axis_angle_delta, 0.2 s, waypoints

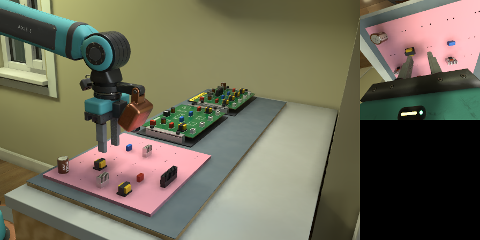R 586 -15 74, 0 1 -100, 14 99 1, 38. Camera 975 -674 409, -29 90 -33, 95 32 5

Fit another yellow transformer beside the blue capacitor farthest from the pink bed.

position: -1.0 -2.7 -0.8; rotation: -0.65 0.18 -0.74 0.7
